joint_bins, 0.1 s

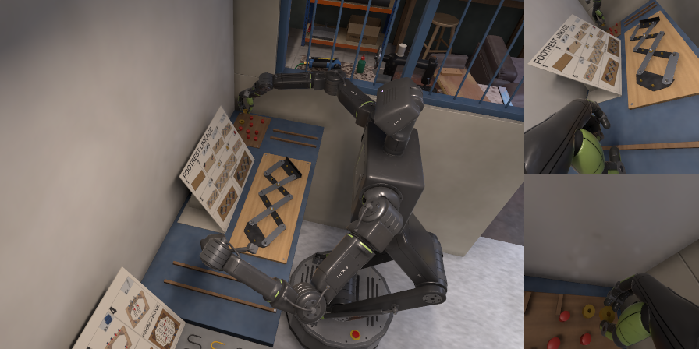R joints 90 58 -98 67 65 -56 51, 613 -500 890, 1 0 -100, 85 -53 1, 20, tips 15 30 124, 24 65 125, 6 64 125, -10 41 59, -21 40 53. L joints 43 47 -11 85 -97 101 129, 489 338 921, 0 0 -100, -38 93 0, 18, tips 17 -24 106, 17 -70 108, 6 -43 74, -10 -40 66, -21 -39 60. Torso joints 363. Base. Camera 270 936 1950, 12 -69 -71, -98 -21 4

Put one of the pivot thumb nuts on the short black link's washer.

128 134 129 149 123 124 135 12 128 129 128 128 128 128 128 127 127 128 128 128 128 128 128 128 128 128 128 128 128 128 47 128 128 128 128 128 128 128 128 128 128 128 128 128 128 128 128 128 128 128
